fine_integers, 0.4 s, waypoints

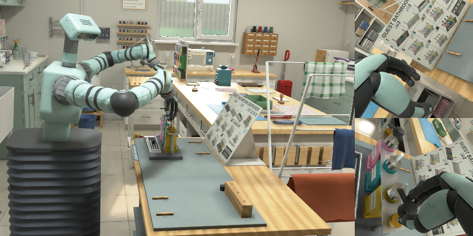R 482 -151 206, -2 1 -100, 65 76 0, 16, tips 13 24 104, 21 53 105, 5 53 105. L 497 259 273, 0 0 -100, -94 34 0, 39, tips 13 -13 104, 20 -65 105, 5 -65 105. Base. Camera 214 -1879 631, 17 96 -24, 99 -16 5
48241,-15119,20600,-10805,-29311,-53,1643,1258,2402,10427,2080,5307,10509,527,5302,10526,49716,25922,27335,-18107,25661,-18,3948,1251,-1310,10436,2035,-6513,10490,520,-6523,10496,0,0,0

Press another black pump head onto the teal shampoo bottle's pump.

48696,-10324,22339,-4002,-30918,-133,236,1449,4378,9736,1895,4396,10204,488,4296,10117,49721,25931,27335,-18106,25662,-2,3993,1270,-1318,10439,2032,-6519,10487,517,-6530,10492,2,-18,2
